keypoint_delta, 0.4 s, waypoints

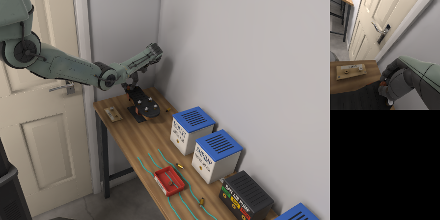R -116 894 1323, 0 100 0, -95 0 31, 13, tips 21 39 148, 31 71 150, 8 71 149, -13 50 68. Base. Camera 1014, 6 62 79, 100 -9 0

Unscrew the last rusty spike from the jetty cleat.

R500500500498501484502501515t500498500i500503500m500503500r500500500 B500500500
